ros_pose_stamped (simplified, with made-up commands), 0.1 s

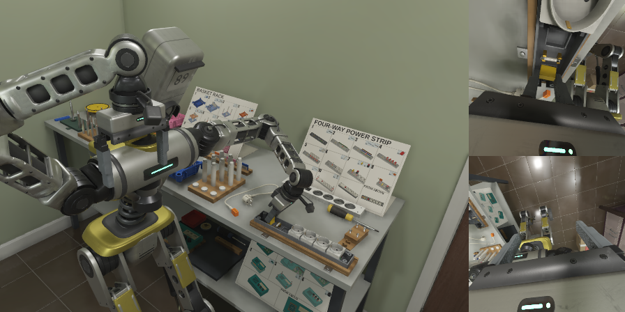R 282 -193 471, 0 0 -100, 0 -100 0, 110. L 261 364 46, -40 -7 -92, 2 -100 7, 29. Base. Camera 775 -522 793, -55 70 -45, 77 64 5
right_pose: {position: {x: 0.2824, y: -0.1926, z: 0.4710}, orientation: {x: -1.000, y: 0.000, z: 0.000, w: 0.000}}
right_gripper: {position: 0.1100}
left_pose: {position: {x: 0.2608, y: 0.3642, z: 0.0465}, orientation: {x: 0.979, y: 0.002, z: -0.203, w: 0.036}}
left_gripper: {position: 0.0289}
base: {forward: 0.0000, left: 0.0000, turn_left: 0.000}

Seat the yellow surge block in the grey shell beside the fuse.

right_pose: {position: {x: 0.2823, y: -0.1922, z: 0.4711}, orientation: {x: -1.000, y: 0.000, z: 0.000, w: 0.000}}
left_pose: {position: {x: 0.2575, y: 0.3665, z: 0.0430}, orientation: {x: 0.976, y: 0.003, z: -0.214, w: 0.031}}
left_gripper: {position: 0.0002}
base: {forward: 0.0001, left: 0.0000, turn_left: 0.000}
